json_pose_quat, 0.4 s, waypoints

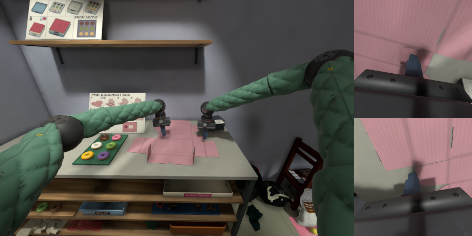R 772 -511 12, -1 -1 -100, 47 88 -1, 0. L 905 -262 20, -5 -11 -99, 45 88 -13, 0. Base. Camera 146 -42 508, 84 -35 -42, -39 -92 0
{"right": {"position": [0.772, -0.511, 0.012], "rotation": [0.002, -0.241, -0.971, 0.005], "gripper": 0.000}, "left": {"position": [0.905, -0.262, 0.020], "rotation": [0.013, -0.235, -0.970, 0.062], "gripper": 0.000}, "base": [0.000, 0.000, 0.000]}

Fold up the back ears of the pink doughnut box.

{"right": {"position": [0.775, -0.507, 0.017], "rotation": [0.002, -0.240, -0.971, 0.001]}, "left": {"position": [0.904, -0.262, 0.014], "rotation": [0.015, -0.235, -0.970, 0.061]}}
